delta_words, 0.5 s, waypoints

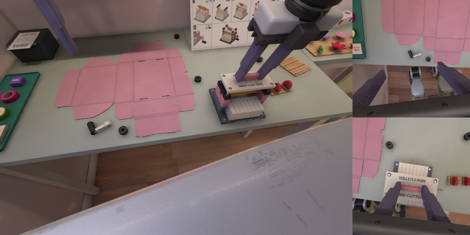R 195 267 307, -5 98 18, 99 2 16, 51. L -244 145 214, 0 100 0, 94 0 33, 128. Base. Head -19 57. Camera 390, 0 84 54, 100 0 0

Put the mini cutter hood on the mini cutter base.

R left 1 down 14 near 1 tipaway 1 tipright 1 close 10 L right 0 B500500500 E503498
